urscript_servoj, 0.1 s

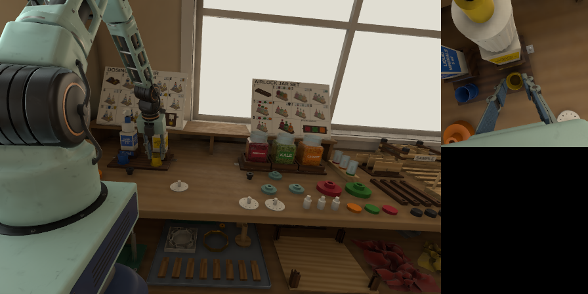R joints -8 42 -11 106 25 17 -23, 591 -7 920, 29 0 -96, 1 -100 1, 39. Torso joints 444. Base. Camera -260 -239 1289, 94 -4 -35, -2 -100 8
servoj([-0.1436, 0.7362, -0.1983, 1.8518, 0.4409, 0.2939, -0.4031])
rq_move(182)
set_torso([0.444])
set_base([0.000, 0.000, 0.0000])

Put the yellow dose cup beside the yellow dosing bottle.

servoj([-0.1425, 0.7379, -0.1970, 1.8518, 0.4414, 0.2922, -0.4039])
rq_move(145)
